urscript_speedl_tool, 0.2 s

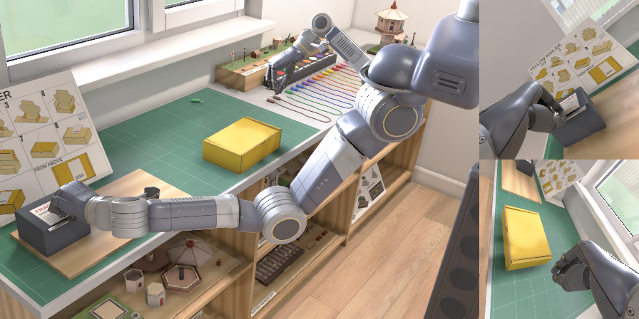R 162 654 1574, -7 100 -1, -97 -7 -22, 0, tips 14 42 124, 22 52 126, 4 50 125, -13 51 122, -28 53 110. L -322 709 948, -45 82 35, 65 57 -50, 0, tips 15 -40 125, 16 -53 126, 6 -44 74, -10 -40 65, -21 -39 59. Base. Camera 1572, 3 50 86, 100 -6 0

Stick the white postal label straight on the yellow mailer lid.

speedl(in_tool([0.000, 0.000, 0.000, 0.00, 0.00, 0.00]), a=5) # right
rq_move(253) # right
set_thumb([0.000, 0.000, 0.000]) # right
set_index([0.000, 0.000, 0.000]) # right
set_middle([0.000, 0.000, 0.000]) # right
set_ring([0.000, 0.000, 0.000]) # right
set_little([0.000, 0.000, 0.000]) # right
speedl(in_tool([0.000, 0.000, 0.000, 0.00, 0.00, 0.00]), a=5) # left
rq_move(255) # left
set_thumb([0.002, -0.016, -0.002]) # left
set_index([0.002, 0.005, -0.003]) # left
set_middle([0.000, 0.000, -0.005]) # left
set_ring([0.000, 0.000, -0.005]) # left
set_little([0.000, 0.000, -0.005]) # left
set_base([0.000, 0.000, 0.00])
